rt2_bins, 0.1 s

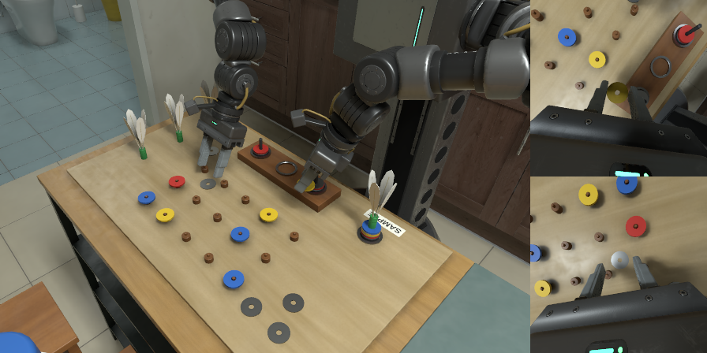R 618 -61 57, 42 4 -91, 10 -100 0, 50. L 509 138 96, 22 -37 -90, -86 -50 -1, 37. Base. Camera 969 605 648, -47 -61 -64, -80 61 0

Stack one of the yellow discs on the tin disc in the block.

0 131 128 127 128 127 124 140 119 124 127 128 128 128 181 128 128 128
